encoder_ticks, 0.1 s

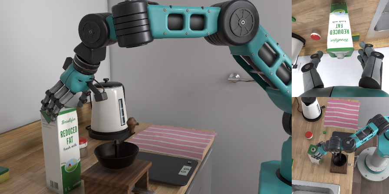R joints -42 42 58 43 48 -79, 607 319 231, 56 -10 -82, 17 99 -1, 86, tips 0 -51 122, 19 50 123, 0 50 123, -19 50 123. Camera 146 871 395, 39 -90 -20, -92 -40 -1
1571,2525,2708,2535,2598,1152,86,0,-51,122,19,50,123,0,50,123,-19,50,123

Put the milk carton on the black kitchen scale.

1593,2553,2714,2493,2569,1181,83,0,-50,122,19,47,123,0,47,123,-19,48,123
